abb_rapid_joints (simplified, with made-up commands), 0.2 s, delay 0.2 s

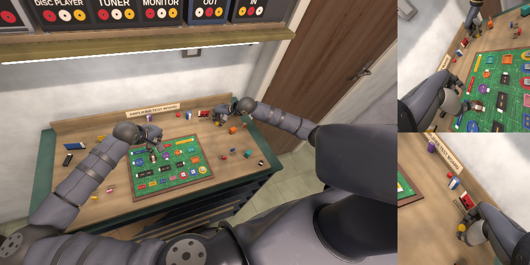R joints 55 35 -64 94 43 -64 34, 606 -123 33, 0 0 -100, 94 34 0, 7, tips 15 31 125, 16 60 125, 7 45 63, -10 42 56, -22 42 51. L joints 55 60 -60 113 72 -59 4, 512 205 92, 0 0 -100, -72 69 0, 17, tips 16 -25 124, 15 -70 125, 7 -43 74, -10 -40 66, -21 -39 60. Torso joints 716. Camera 78 252 739, 55 -29 -78, -34 -93 11
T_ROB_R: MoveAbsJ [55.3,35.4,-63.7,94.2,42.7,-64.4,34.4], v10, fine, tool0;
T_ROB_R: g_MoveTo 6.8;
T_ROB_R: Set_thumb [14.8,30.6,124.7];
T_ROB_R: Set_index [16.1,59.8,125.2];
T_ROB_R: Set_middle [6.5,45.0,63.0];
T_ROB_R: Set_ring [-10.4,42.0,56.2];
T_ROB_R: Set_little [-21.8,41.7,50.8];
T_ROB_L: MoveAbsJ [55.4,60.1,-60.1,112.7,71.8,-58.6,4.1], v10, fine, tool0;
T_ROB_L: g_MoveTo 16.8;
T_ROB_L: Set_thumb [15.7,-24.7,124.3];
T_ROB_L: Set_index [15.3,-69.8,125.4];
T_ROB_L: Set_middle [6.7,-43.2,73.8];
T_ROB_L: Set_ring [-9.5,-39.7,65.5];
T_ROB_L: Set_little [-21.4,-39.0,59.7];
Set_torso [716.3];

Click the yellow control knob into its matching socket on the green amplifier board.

T_ROB_R: MoveAbsJ [57.2,36.0,-62.8,98.0,45.0,-67.8,33.8], v150, fine, tool0;
T_ROB_R: g_MoveTo 0.0;
T_ROB_R: Set_thumb [15.8,44.6,120.8];
T_ROB_R: Set_index [17.7,48.4,121.5];
T_ROB_R: Set_middle [6.5,44.6,63.2];
T_ROB_R: Set_ring [-10.4,41.9,56.7];
T_ROB_R: Set_little [-21.3,41.3,50.9];
T_ROB_L: MoveAbsJ [56.7,61.6,-59.1,111.2,72.1,-58.7,6.4], v150, fine, tool0;
T_ROB_L: g_MoveTo 10.3;
T_ROB_L: Set_thumb [15.5,-28.7,124.3];
T_ROB_L: Set_index [15.3,-65.3,125.4];
T_ROB_L: Set_middle [6.6,-42.7,73.4];
T_ROB_L: Set_ring [-9.6,-39.7,65.7];
T_ROB_L: Set_little [-20.8,-39.1,59.1];
Set_torso [717.5];
